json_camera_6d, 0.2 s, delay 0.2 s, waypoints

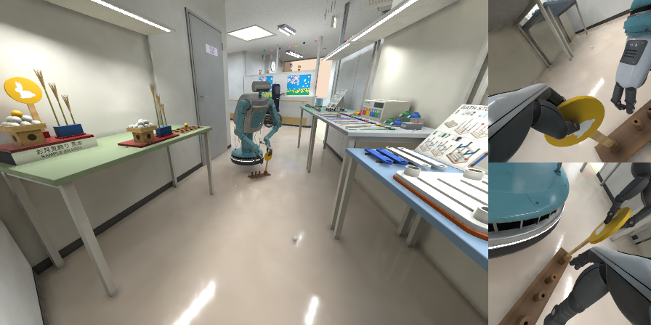R 172 7 2226, -20 96 22, 80 3 60, 96, tips 15 -12 123, 21 105 124, 4 107 125. L 316 -98 2292, -12 97 22, -56 -25 79, 3, tips 15 -38 124, 21 -56 125, 4 -56 125. Base. Camera 1036, -1 -93 -37
{"right": {"position": [0.172, 0.007, 2.226], "rotation": [-0.563, -0.295, 0.772, 0.803, 0.026, 0.596], "gripper": 0.096, "thumb": [0.015, -0.012, 0.123], "index": [0.021, 0.105, 0.124], "middle": [0.004, 0.107, 0.125]}, "left": {"position": [0.316, -0.098, 2.292], "rotation": [-0.821, 0.025, -0.571, -0.558, -0.253, 0.791], "gripper": 0.003, "thumb": [0.015, -0.038, 0.124], "index": [0.021, -0.056, 0.125], "middle": [0.004, -0.056, 0.125]}, "base": [0.000, 0.000, 0.000]}

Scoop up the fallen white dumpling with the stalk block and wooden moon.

{"right": {"position": [0.172, 0.005, 2.227], "rotation": [-0.563, -0.297, 0.771, 0.803, 0.026, 0.596], "gripper": 0.096, "thumb": [0.015, -0.012, 0.123], "index": [0.021, 0.106, 0.124], "middle": [0.004, 0.107, 0.125]}, "left": {"position": [0.328, -0.097, 2.301], "rotation": [-0.815, -0.014, -0.580, -0.558, -0.252, 0.790], "gripper": 0.000, "thumb": [0.016, -0.057, 0.116], "index": [0.020, -0.045, 0.121], "middle": [0.004, -0.048, 0.121]}, "base": [0.000, 0.000, 0.000]}
